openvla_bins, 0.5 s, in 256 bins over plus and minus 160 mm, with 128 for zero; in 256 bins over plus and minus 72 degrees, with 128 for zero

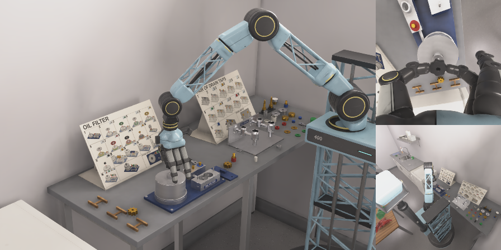R -71 171 2178, -1 91 41, 49 36 -79, 32, tips 0 -29 157, 30 95 176, 0 26 160, -30 94 176. Base. Camera 1209, 1 -91 -41

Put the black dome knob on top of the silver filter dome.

127 140 133 127 128 127 30 128 128 128 128 128 128 128 128 128 128 128 128 128 128 128
